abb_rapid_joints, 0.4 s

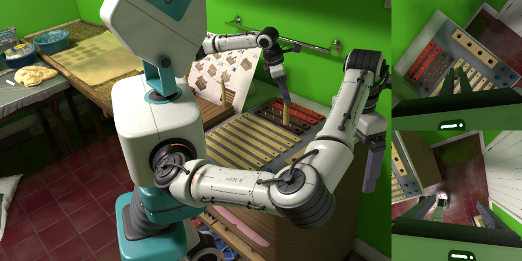R joints 121 54 -95 94 111 -109 43, 439 -301 318, 0 0 -100, 0 -100 0, 128. L joints 90 50 -78 97 84 -89 28, 540 242 187, 25 -8 -97, -32 -95 -1, 15. Torso joints 326. Base. Camera 1 -882 923, 13 82 -56, 96 -24 -13
T_ROB_R: MoveAbsJ [121.3,53.8,-94.7,94.2,110.7,-109.0,43.2], vmax, fine, tool0;
T_ROB_R: g_MoveTo 128.0;
T_ROB_L: MoveAbsJ [89.8,49.9,-77.8,97.4,84.0,-89.0,28.0], vmax, fine, tool0;
T_ROB_L: g_MoveTo 14.9;
Set_torso [326.2];
Set_base [0.0,0.0,0.0];

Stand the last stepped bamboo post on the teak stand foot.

T_ROB_R: MoveAbsJ [121.4,53.8,-94.7,94.3,110.6,-109.0,43.2], vmax, fine, tool0;
T_ROB_L: MoveAbsJ [87.2,68.0,-74.0,115.5,89.9,-89.4,20.8], vmax, fine, tool0;
T_ROB_L: g_MoveTo 0.0;
